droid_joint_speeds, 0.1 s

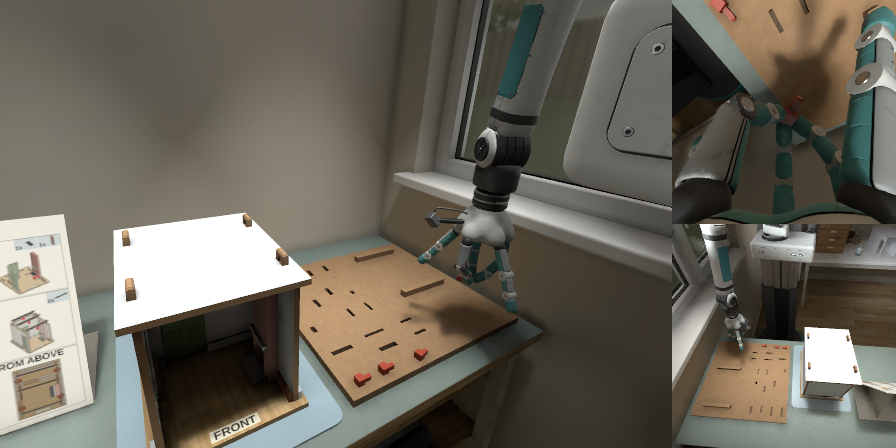R joints 19 56 114 0 10 61, 462 -141 143, 0 0 -100, 16 -99 0, 8, tips 0 -11 142, 100 -32 140, 10 13 145, -5 7 141, -96 -31 142. Torso joints 934. Base. Camera 74 374 469, 82 -43 -36, -45 -89 5

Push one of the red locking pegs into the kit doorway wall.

[-0.33, -0.74, 0.46, -0.01, 0.26, 0.18, 1.00, 0.000, 0.012, -0.007, 0.000, 0.000, 0.000, -0.005, -0.010, -0.005, 0.000, 0.000, 0.000, 0.000, 0.000, 0.000, -0.001, 0.000, 0.000, 0.00]
